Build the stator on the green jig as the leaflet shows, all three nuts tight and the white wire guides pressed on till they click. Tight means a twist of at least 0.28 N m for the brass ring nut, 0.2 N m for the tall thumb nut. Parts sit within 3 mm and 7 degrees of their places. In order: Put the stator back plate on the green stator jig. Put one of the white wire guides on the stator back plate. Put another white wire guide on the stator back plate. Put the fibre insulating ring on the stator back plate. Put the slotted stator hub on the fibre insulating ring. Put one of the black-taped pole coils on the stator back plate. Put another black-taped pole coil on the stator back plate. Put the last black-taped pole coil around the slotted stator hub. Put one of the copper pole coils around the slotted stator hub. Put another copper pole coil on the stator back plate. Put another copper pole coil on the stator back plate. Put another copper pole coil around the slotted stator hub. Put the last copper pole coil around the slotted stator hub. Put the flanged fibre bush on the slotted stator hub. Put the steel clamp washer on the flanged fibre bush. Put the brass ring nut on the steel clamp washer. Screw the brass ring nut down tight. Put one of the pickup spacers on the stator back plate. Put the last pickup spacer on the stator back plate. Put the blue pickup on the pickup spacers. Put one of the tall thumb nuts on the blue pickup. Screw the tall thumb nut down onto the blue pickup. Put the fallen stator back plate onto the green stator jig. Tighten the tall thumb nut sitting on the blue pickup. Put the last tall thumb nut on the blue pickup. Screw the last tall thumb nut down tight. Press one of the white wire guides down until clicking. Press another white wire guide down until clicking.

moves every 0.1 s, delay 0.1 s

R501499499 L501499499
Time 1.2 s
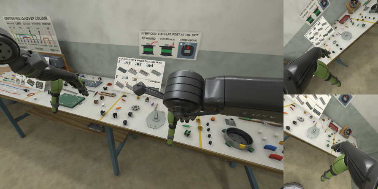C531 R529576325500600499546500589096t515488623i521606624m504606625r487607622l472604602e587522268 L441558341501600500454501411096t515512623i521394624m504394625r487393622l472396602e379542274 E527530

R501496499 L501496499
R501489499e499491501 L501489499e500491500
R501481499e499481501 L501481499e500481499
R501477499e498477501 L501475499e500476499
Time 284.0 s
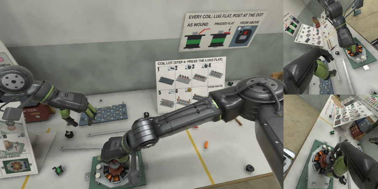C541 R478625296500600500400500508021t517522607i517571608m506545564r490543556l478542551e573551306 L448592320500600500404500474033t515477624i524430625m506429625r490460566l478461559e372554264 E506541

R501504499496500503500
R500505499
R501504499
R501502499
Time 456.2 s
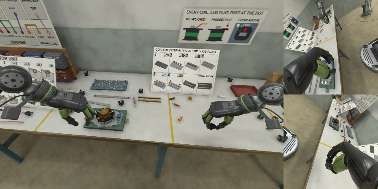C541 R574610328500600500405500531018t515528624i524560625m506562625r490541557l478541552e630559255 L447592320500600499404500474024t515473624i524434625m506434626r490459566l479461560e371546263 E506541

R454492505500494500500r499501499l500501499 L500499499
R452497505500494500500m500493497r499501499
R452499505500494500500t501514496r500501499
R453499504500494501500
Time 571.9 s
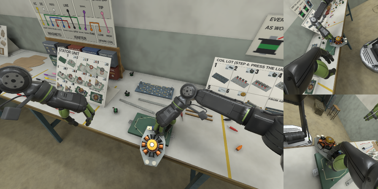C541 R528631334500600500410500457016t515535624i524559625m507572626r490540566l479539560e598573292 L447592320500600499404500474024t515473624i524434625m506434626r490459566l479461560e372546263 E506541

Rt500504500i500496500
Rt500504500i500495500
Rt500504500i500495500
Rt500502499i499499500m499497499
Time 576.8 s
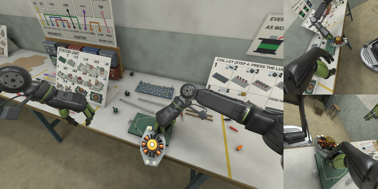C541 R528630333500600500410500457004t515542624i524551625m507572626r490540566l479539560e598572292 L447592320500600499404500474024t515473624i524434625m506434626r490459566l479461560e372545263 E506541

Rt504526486i496485493m499485494r500500497
Rt505521489m499486495r500500497l501501498
Rt505512493r500500497l501500498
R502498501501505501500r500500497l500500498
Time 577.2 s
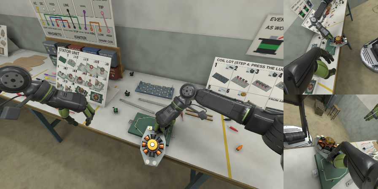C541 R528631333500600499410500457000t512556617i521546623m507567624r490540563l479540556e598573292 L447592320500600499404500474024t515473624i524434625m506434626r490459566l479461560e372545263 E506541

R502498501501512501500t507513493i499489495l500500498
R503498502501517501500r500500497l500500498
R503498503501519501500m499488495l500501498
R502498503501516501500t506513493m499488495r500501497l500501498
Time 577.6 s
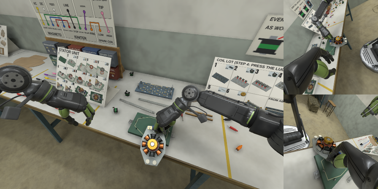C541 R528630333500600500405500470000t512557617i522545623m507566624r490540560l479540554e602573290 L447592320500600499404500474024t515473624i524434625m506434626r490459566l479461560e372545263 E506541

hold
R502499502500503500500l500501499
Rr499501498l500501499
hold
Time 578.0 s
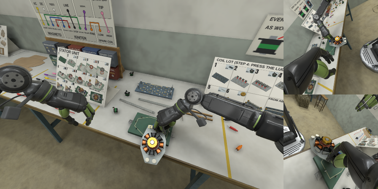C541 R528630333500600500401500483000t513557617i523545623m507565624r491541557l479541552e604573288 L447592320500600499404500474024t515473624i524434625m506434626r490459566l479461560e372545263 E506541

Rt505509495i497493496m498490496r499501500
R503499502501500500500t503493502i500505500m499496498r500499504l501498502
R502499502501491500500t503476506i503518502m499503500r500498508l500499504
R502499502501477500500t502470507i502520503m499504501l500498505
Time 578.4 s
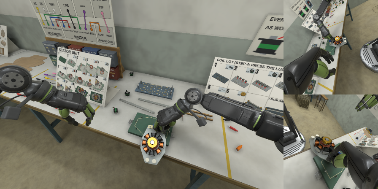C541 R528630333500600500402500482000t512556617i521546623m507565624r490542557l479541552e604573289 L447592320500600499404500474024t515473624i524434625m506434626r490459566l479461560e372545263 E506541

R500499501500475500500t503472506i502517502m499503500r500500505
R499500500500487500500t501485502i500511501m499502501r500500504l500500502e489497508
R500499499i500506500m499500500r500500504l500500502
hold
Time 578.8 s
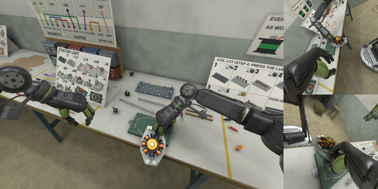C541 R528631333500600499410500456028t515526624i524566625m507571625r490540565l478539557e598573292 L447592320500600499404500474024t515473624i524434625m506434626r490459566l479461560e372545263 E506541

Rr500500501l500500502
Rm500498500r500500499
R501499499500501500500l501500501
R501499499500502500500t500505500i500495500m500499499
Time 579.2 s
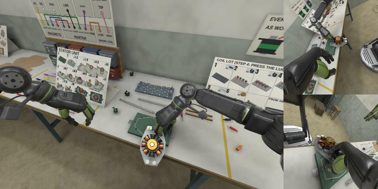C541 R528631334500600500410500456032t515524624i524570625m506572626r490540567l478539559e598573293 L447592320500600499404500474024t515473624i524434625m506434626r490459566l479461560e372545263 E506541

Rr500500499
Rt500505500i500495500
Rt500504500i500495500
Rt500504500i500495500
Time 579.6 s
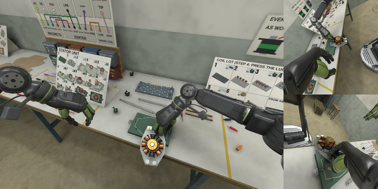C541 R529631333500600500410500457024t515529624i524564625m506572625r490540566l479539559e598573292 L447592320500600499404500474024t515473624i524434625m506434626r490459566l479461560e372545263 E506541

Rt500504500i500495500m500499500
Rt500504500i500495500
Rt500504500i500495500
Rt500504500i500494500
